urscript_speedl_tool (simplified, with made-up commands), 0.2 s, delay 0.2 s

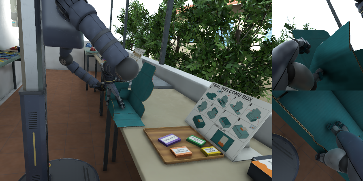R -138 399 1015, -42 88 -22, 79 47 39, 78, tips 13 60 120, 23 143 97, 5 163 87, -19 146 96, -40 123 85. L -84 367 1209, 67 33 -66, -37 93 9, 61, tips 16 -43 118, 12 -121 113, -2 -118 123, -15 -122 115, -32 -112 97. Base. Camera 1234, 3 28 96, 99 -11 0

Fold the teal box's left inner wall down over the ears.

right: speedl(in_tool([0.023, 0.024, -0.038, -0.92, -0.05, -0.04]), a=5)
right: rq_move(79)
right: set_thumb([-0.002, 0.017, -0.013])
right: set_index([0.000, 0.000, 0.000])
right: set_middle([0.000, 0.000, 0.000])
right: set_ring([0.000, 0.000, 0.000])
right: set_little([0.000, 0.000, 0.000])
left: speedl(in_tool([-0.023, -0.005, 0.022, -0.72, 0.16, 0.46]), a=5)
left: rq_move(87)
left: set_thumb([0.000, 0.000, 0.000])
left: set_index([0.000, 0.000, 0.000])
left: set_middle([0.000, 0.000, 0.000])
left: set_ring([0.000, 0.000, 0.000])
left: set_little([0.000, 0.000, 0.000])
set_base([0.000, 0.000, 0.00])
